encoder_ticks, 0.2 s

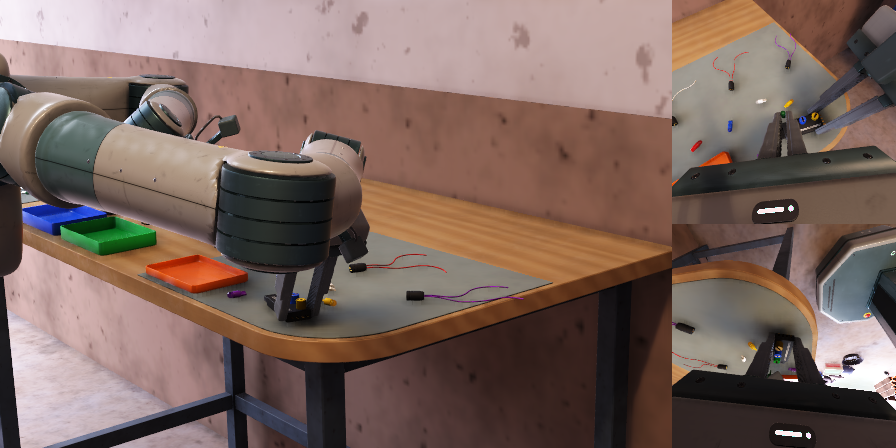R joints -25 87 18 136 98 -58 -29, 404 -327 863, 18 50 -85, -94 35 0, 35. L joints 85 -14 -91 116 -136 98 96, 435 -262 905, 57 -34 -75, -50 -86 1, 9. Torso joints 614. Camera -520 -1438 1333, 65 72 -24, 74 -67 -3
1764,3041,2253,3593,3167,1387,1713,35,3012,1892,1007,3373,497,3161,3143,9,614

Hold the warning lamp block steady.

1762,3045,2247,3628,3096,1415,1847,0,3009,1893,1003,3372,493,3159,3143,0,614
